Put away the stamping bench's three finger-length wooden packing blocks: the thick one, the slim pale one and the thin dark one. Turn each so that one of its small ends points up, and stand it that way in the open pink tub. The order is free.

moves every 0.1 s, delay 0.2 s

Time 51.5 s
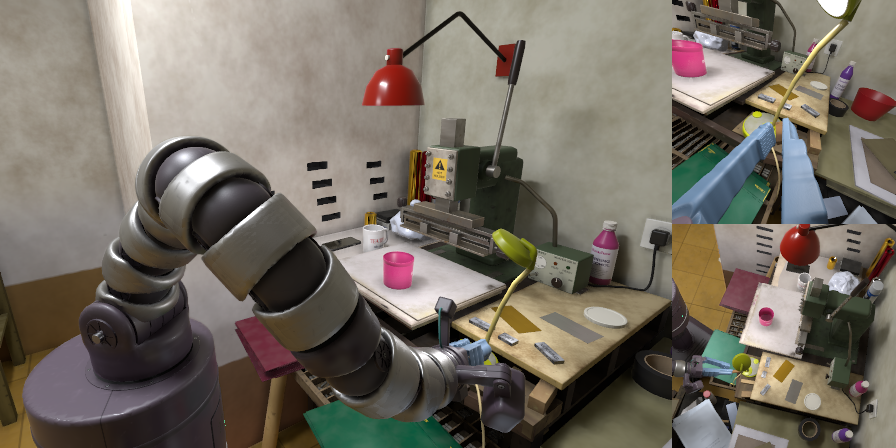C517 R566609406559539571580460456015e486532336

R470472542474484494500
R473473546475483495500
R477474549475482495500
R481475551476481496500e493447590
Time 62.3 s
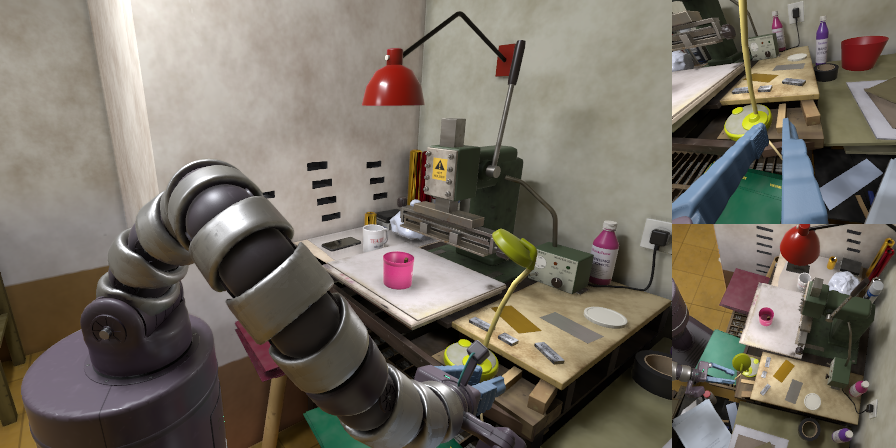C517 R578629400566538565570500428027e493552337

R511510510500499499500
R511508511500499499500
R510506511
R509504508
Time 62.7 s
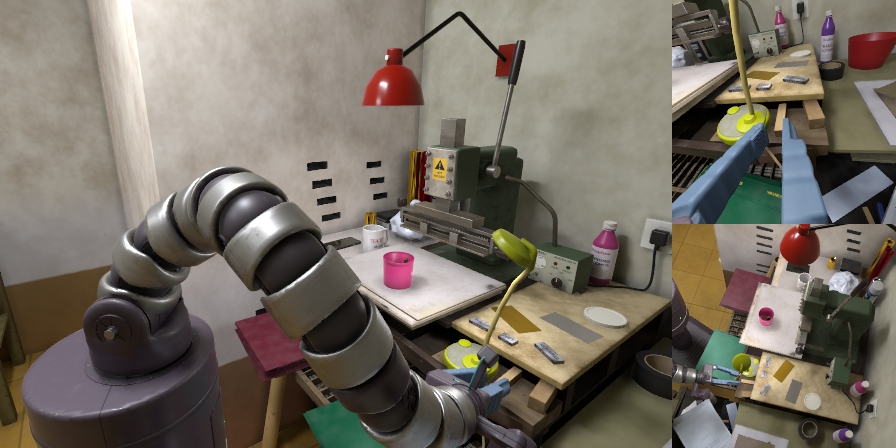C517 R583634405564537567572500431027e501555343

R506503505
R503502504
hold
hold
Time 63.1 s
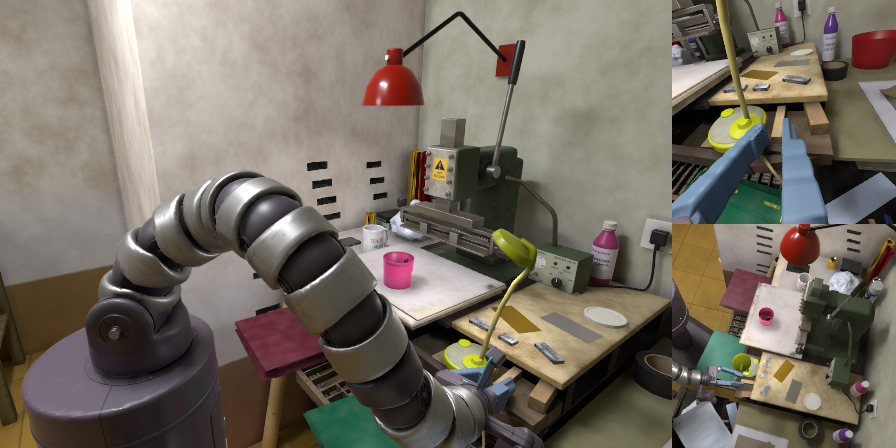C517 R586636407564537567572500431027e504557347

hold
hold
R499498501500500500487
hold
hold
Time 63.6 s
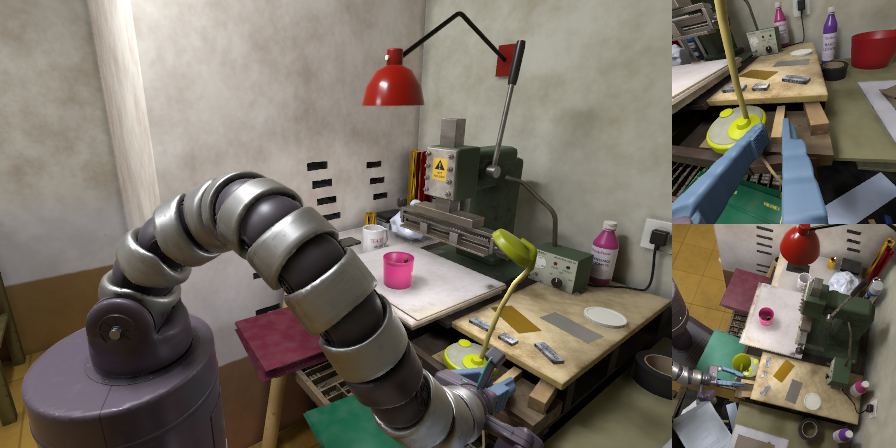C517 R586636407564537567572500431027e504557347

hold
hold
R499499500500500500493
R499499500500500500504
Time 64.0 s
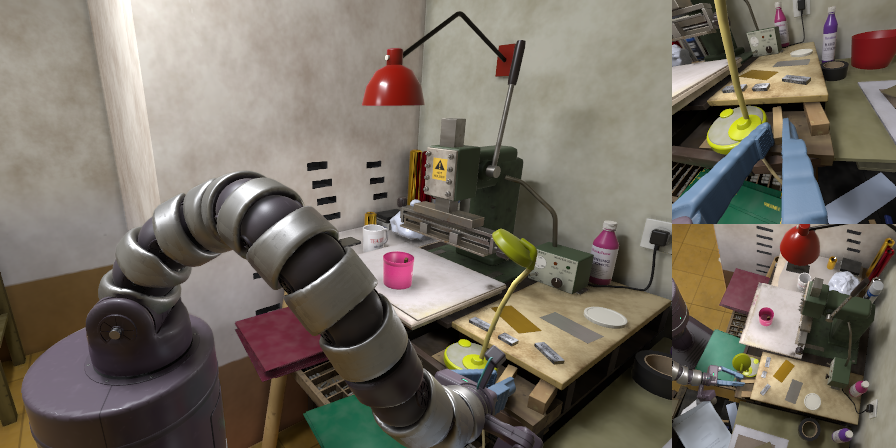C517 R586636408564537567572500431018e504557347

hold
hold
hold
hold
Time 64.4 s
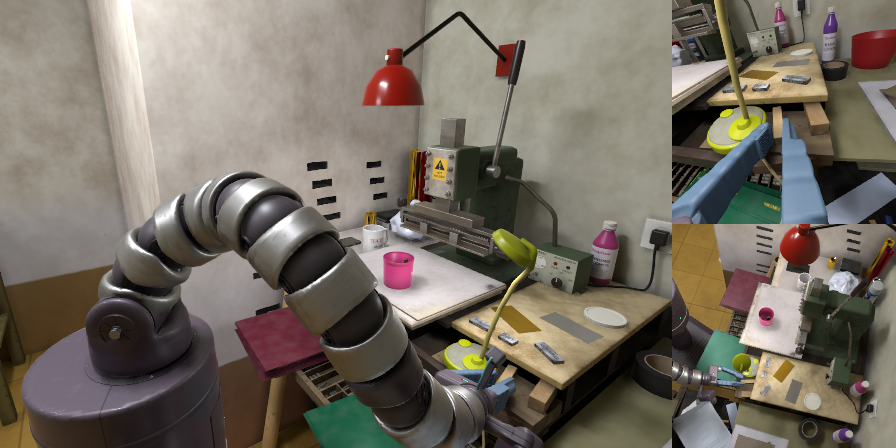C517 R586636408564537567572500431018e504557347

R497498499
R495497497
R492492495e495494490
R489487492e491490486
R486478488498499499500e487481482
R485469486496498498500
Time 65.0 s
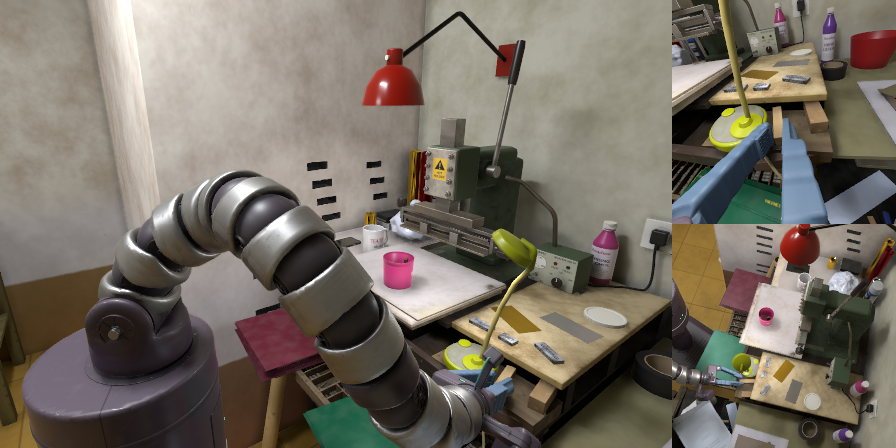C517 R584635406565537566571500430018e500555343

R483462482493496497500
R483457479490494497500
R479453483486491497500
R476452489481489497500
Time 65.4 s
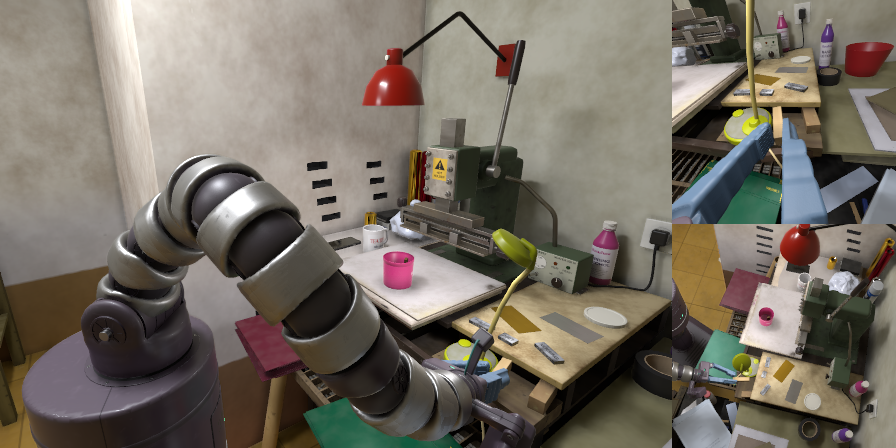C517 R577621399565541565573492432018e491539336

R473456504479487499500
R471460519479485501500
R470464530478482502500
R470469537477480502500
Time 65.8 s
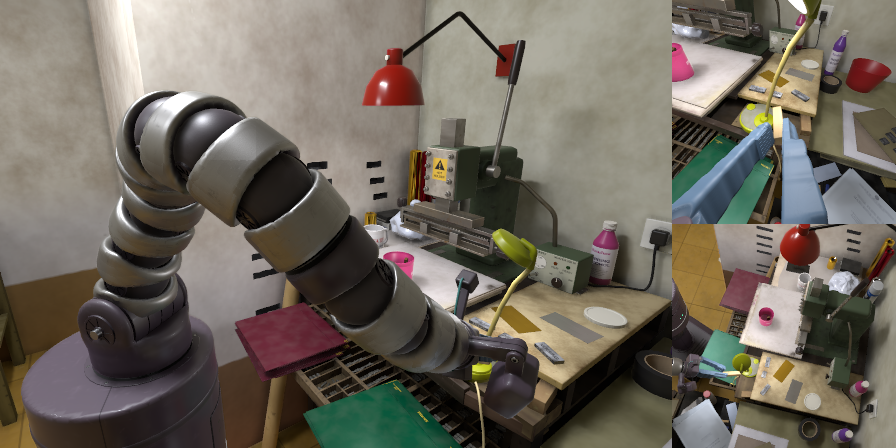C517 R567602397556557560582473450018e485507347

R471474542477479502500e497452588
R472477546478478503500e495464590
R473480549479477503500e493477586
R474482550480475502500e489486580
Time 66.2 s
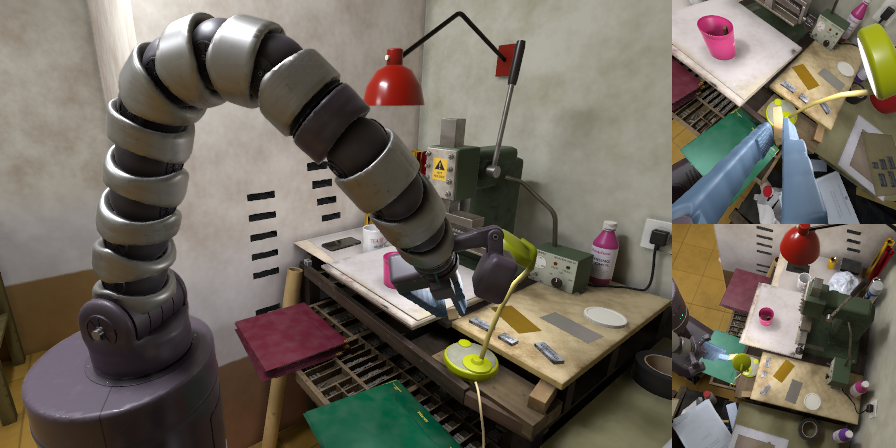C517 R556589414537578550593465486018e483485384

R476482551481475501500e488494573
R476483552481474501500e487499568
R478484553481474500500
R482485552483476498500
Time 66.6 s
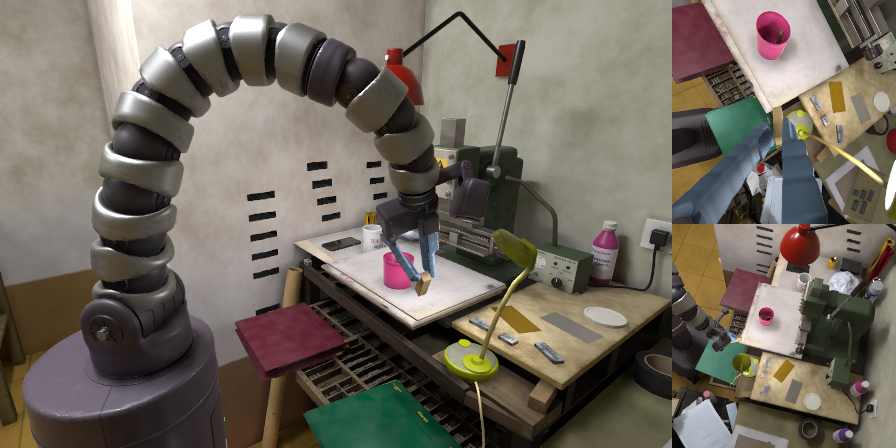C517 R546581436519593532591471530018e477482419

R485487553483476496500
R487490553483477495500
R491493551484479493500
R495495548486481491500
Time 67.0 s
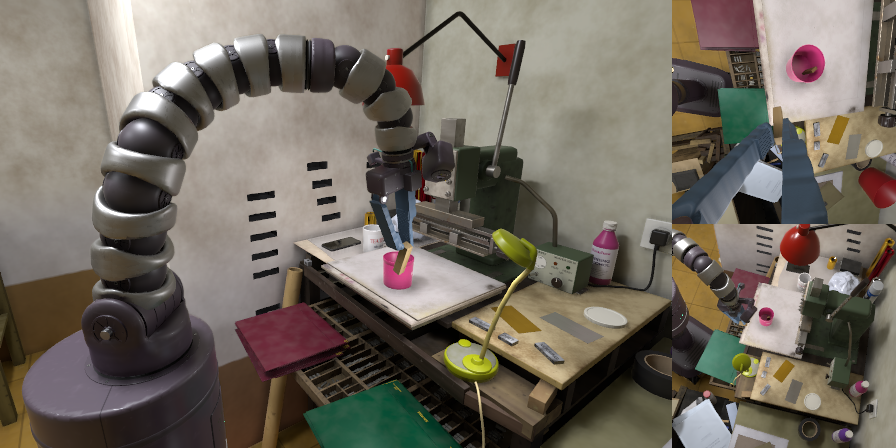C517 R539576458515598508572483567018e470486442

R497499540489484491500
R498502533491486492500
R500502526493490493500
R501502519495493495500e497507513
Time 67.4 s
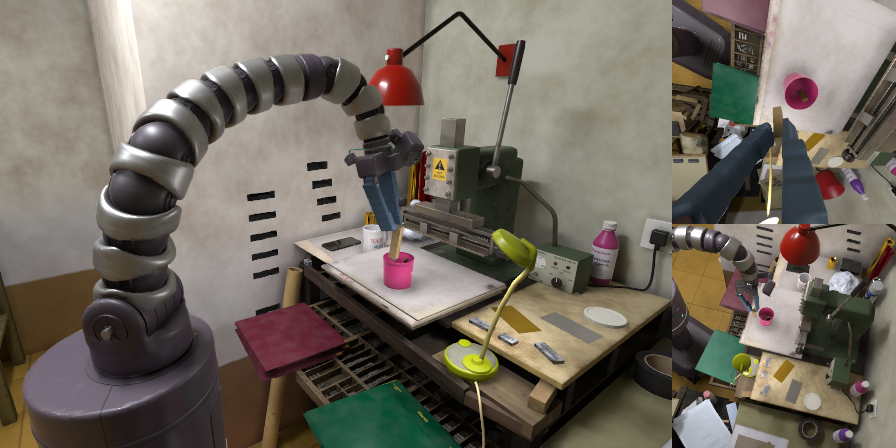C517 R538575478527596492551492586018e466493455

R501501511498495496500
R499500505499498497500
R499498501499499498500
hold
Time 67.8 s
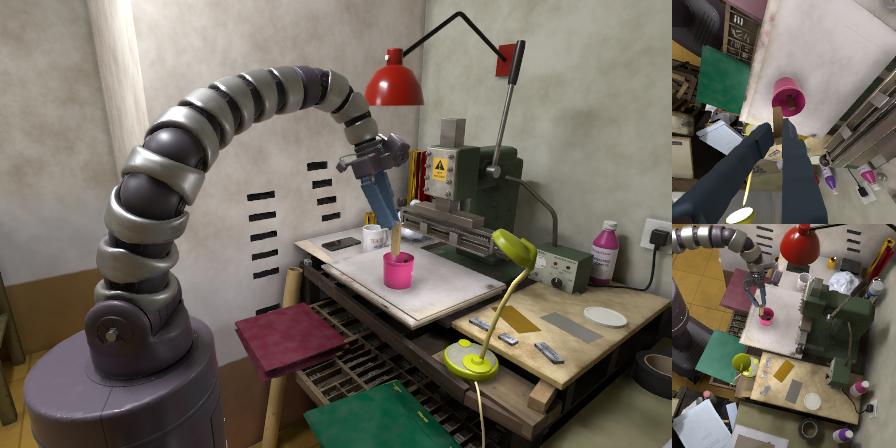C517 R539576485535593489542495591018e465495459

hold
hold
hold
hold
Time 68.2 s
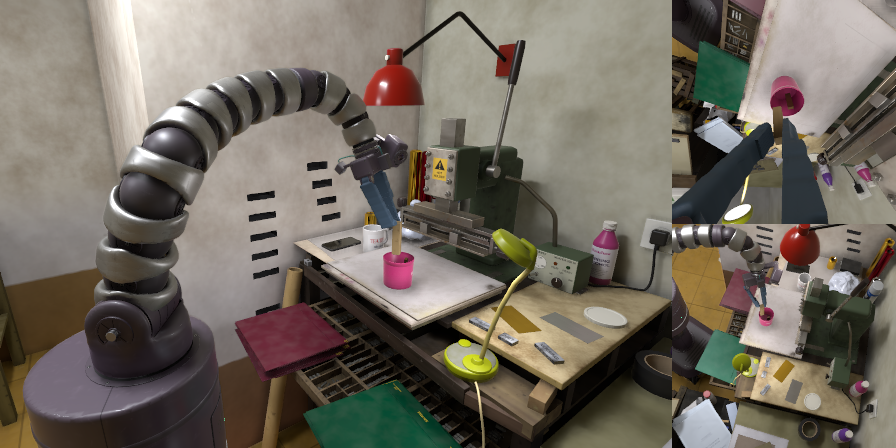C517 R538576486536593488541496591018e464496459

hold
hold
hold
R499498498
R499499497
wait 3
